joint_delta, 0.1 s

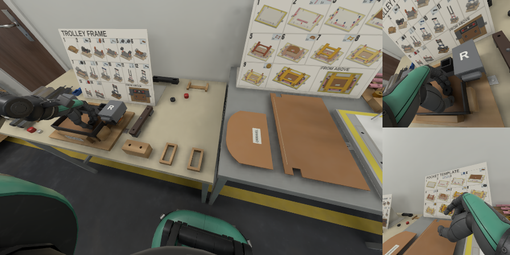R joints 3 40 40 117 108 -63 4, 471 -324 988, 26 84 -48, 90 -2 44, 17, tips 15 24 124, 15 69 126, 7 43 74, -10 40 66, -21 39 60. L joints -35 51 57 127 56 -71 24, 388 497 826, 0 -1 -100, -94 -35 1, 25, tips 16 -29 124, 23 -69 125, 6 -69 125, -10 -40 64, -21 -39 58. Torso joints 157. Base. Head 14 40. Camera 183 21 1188, 57 19 -80, 24 -97 -6

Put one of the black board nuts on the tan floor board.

R500500500500500500500499t500500500i500500500m500500500r500500500l501500500 L528568428537333351884496t499499500i500503500m500504500r500500502l500500502 B500500500
